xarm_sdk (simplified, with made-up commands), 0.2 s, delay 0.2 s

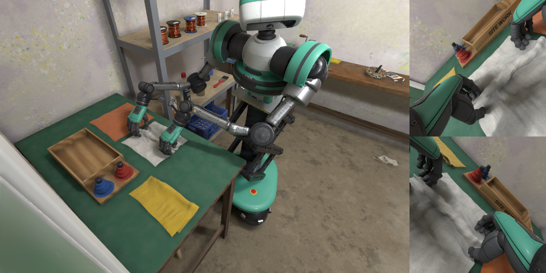R 542 -311 795, 1 -1 -100, 94 35 0, 41, tips 15 18 125, 21 75 126, 4 75 125, -13 76 122, -28 77 109. L 506 -117 795, 1 0 -100, -100 1 -1, 28, tips 14 -26 124, 21 -68 125, 4 -70 125, -12 -67 122, -27 -69 110. Base. Camera 824 493 1488, -48 -55 -68, -74 67 -1
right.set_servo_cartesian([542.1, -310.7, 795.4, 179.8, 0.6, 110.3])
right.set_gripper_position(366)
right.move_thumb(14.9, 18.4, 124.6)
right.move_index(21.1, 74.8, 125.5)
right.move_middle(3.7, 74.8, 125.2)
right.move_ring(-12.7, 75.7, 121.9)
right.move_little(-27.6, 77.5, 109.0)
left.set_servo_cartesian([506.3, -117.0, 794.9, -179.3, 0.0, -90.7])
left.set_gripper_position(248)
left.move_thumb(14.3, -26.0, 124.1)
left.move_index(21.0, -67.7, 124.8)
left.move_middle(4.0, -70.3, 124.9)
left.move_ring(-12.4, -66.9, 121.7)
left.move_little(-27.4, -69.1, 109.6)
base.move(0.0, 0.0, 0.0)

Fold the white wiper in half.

right.set_servo_cartesian([543.2, -310.8, 791.6, 179.6, 0.6, 110.3])
right.set_gripper_position(341)
right.move_thumb(13.8, 21.2, 123.7)
right.move_index(21.1, 74.7, 125.5)
right.move_middle(3.7, 75.2, 125.0)
right.move_ring(-12.7, 75.8, 121.9)
right.move_little(-27.5, 77.7, 109.0)
left.set_servo_cartesian([508.7, -117.1, 792.4, -179.2, 0.1, -90.6])
left.set_gripper_position(250)
left.move_thumb(15.3, -26.9, 124.1)
left.move_index(21.0, -68.7, 124.8)
left.move_middle(4.0, -69.7, 124.9)
left.move_ring(-12.4, -64.5, 121.7)
left.move_little(-27.4, -66.7, 109.6)
base.move(0.1, 0.1, 0.0)
